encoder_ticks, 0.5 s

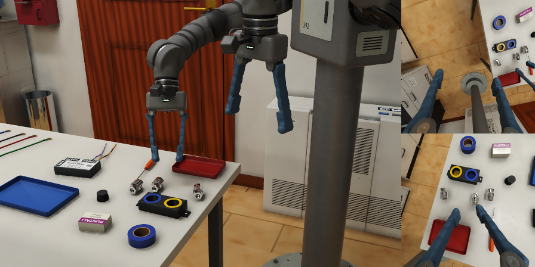R joints 76 -10 -84 45 -119 74 -39, 637 202 74, 14 39 -91, 94 -34 0, 42. L joints 127 -11 127 94 30 77 119, 511 457 250, 0 0 -100, 38 -93 0, 124. Camera 857 1177 549, -28 -88 -39, -95 31 -3
2912,1933,1091,2554,695,2888,1610,42,3496,1923,3490,3114,2386,2921,3402,124

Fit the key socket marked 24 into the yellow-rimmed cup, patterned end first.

2874,1954,1130,2558,677,2773,1675,36,3496,1923,3490,3114,2386,2921,3402,124
